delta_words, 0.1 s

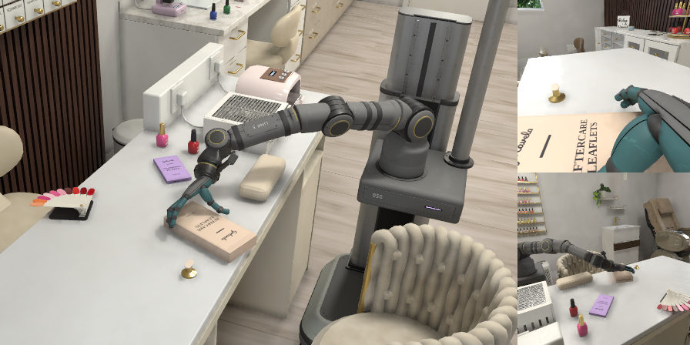R -77 876 1263, 33 70 -64, -88 -2 -48, 81, tips 12 -31 89, 18 110 90, 3 111 91. Camera 906, 3 50 87, 100 -7 0

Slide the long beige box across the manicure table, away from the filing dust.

R down 11 tipaway 0t500500500i500500500m500500500
